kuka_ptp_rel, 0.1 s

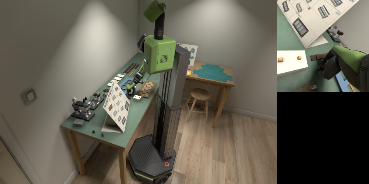R joints -54 38 87 4 37, 110 -386 25, 0 1 -100, 100 1 0, 12, tips 15 28 124, 15 65 126, 6 43 74, -10 40 66. Torso joints 907. Base. Camera 620 999 1072, -33 -76 -57, -92 39 2

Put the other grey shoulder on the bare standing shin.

GRIP(0.0)
